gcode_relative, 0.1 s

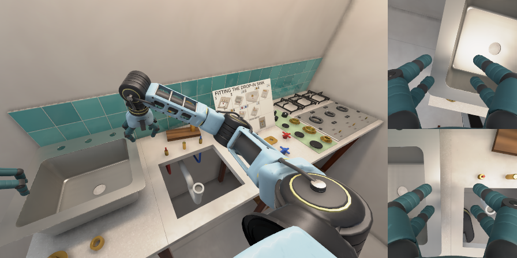R 573 -168 1095, 33 0 -94, -22 -97 -8, 56, tips 19 -36 131, 19 36 131, -19 36 131, -19 -36 131. L 577 214 1088, 27 0 -96, 0 -100 0, 57, tips 19 37 131, 19 -36 131, -19 -36 131, -19 36 131. Base. Head -40 39. Camera 121 -54 1459, 60 -49 -63, -64 -77 0

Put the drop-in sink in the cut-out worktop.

T1 G91 G1 X0.9 Y9.6 Z-1.5 A-1.2 B0.7 C2.9 S56.6
T2 G91 G1 X0.0 Y0.0 Z0.0 A0.0 B0.0 C0.0 S57.2
